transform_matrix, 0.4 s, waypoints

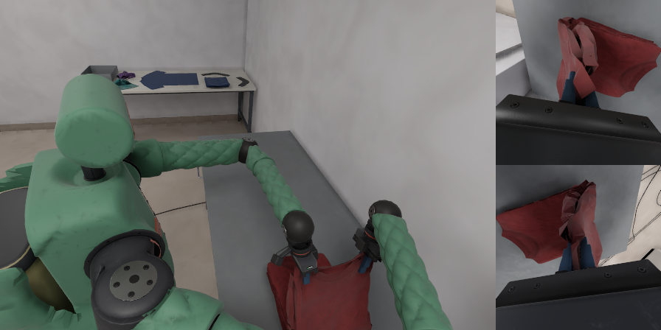R 724 -329 1074, -25 -15 -96, -28 -93 22, 8. L 533 -272 1076, 13 -26 -96, 28 93 -22, 10. Base. Camera 129 -539 1814, 43 69 -58, 87 -49 5
right matrix: 0.925 -0.285 -0.252 0.724 -0.328 -0.933 -0.150 -0.329 -0.192 0.222 -0.956 1.074; gripper: 0.008
left matrix: -0.950 0.285 0.128 0.533 0.244 0.933 -0.263 -0.272 -0.194 -0.219 -0.956 1.076; gripper: 0.010
base: 0.000 0.000 0.000

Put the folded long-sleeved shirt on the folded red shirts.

right matrix: 0.913 -0.265 -0.310 0.746 -0.368 -0.862 -0.349 -0.251 -0.175 0.433 -0.884 1.015; gripper: 0.005
left matrix: -0.963 0.262 0.069 0.556 0.202 0.863 -0.464 -0.193 -0.181 -0.432 -0.883 1.016; gripper: 0.005
